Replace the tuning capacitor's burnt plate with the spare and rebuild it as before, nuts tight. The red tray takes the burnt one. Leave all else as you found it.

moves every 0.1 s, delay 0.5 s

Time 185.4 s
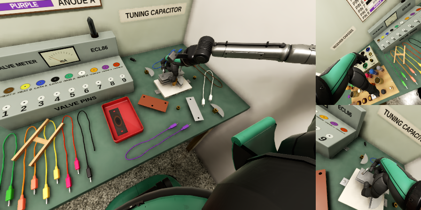C555 R519603363485599495452497588022t517521607i517572608m506544566r490541559l478540554e609531301 L389548243499600500546500411096t515512623i521394624m504394625r487393622l472396602e418517141 E472547

R500483500m500500501r500500502l500500501
R500474500r500500502l500500501
R500471500
R500473500r500499501
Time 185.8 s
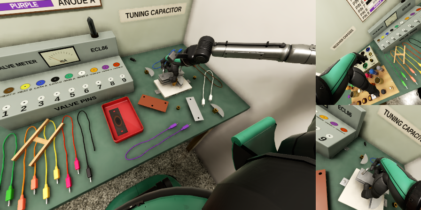C555 R519603363485599495452497588027t516518607i516577608m506544572r490541562l478539557e609531301 L389548243499600500546500411096t515512623i521394624m504394625r487393622l472396602e418517141 E472547

R500480500r500499501
R500486500
R500492500
hold
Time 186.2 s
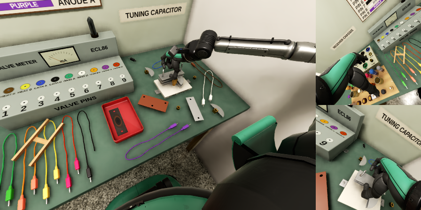C555 R519597363485599495452497588028t516517607i516577608m506544574r490541564l479539559e610531300 L389548243499600500546500411096t515512623i521394624m504394625r487393622l472396602e418517141 E472547

hold
hold
hold
hold
